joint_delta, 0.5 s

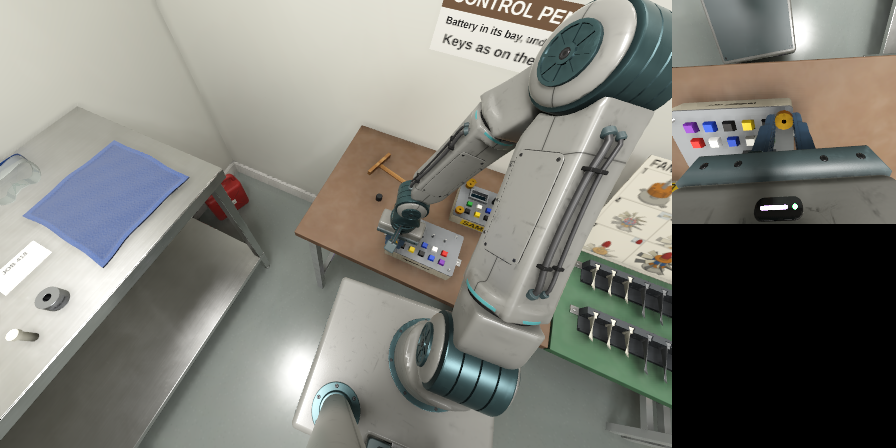R joints 1 38 26 141 -76 16 -80, 348 123 67, 0 0 -100, 8 100 0, 23. Torso joints 572. Base. Camera -15 172 785, 45 16 -88, 33 -94 0

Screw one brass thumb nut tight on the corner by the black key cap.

R379474368501661425992494 B500500500
